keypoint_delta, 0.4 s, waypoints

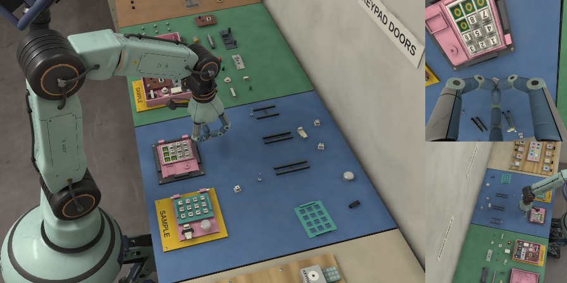R -65 883 822, 1 100 1, 58 -2 81, 7, tips 0 -11 133, 10 5 133, -11 6 133. Base. Camera 936, -5 74 67, 100 6 0

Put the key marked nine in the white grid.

R419500464514500502480500497t500505496i492496494m508496494 B500500500
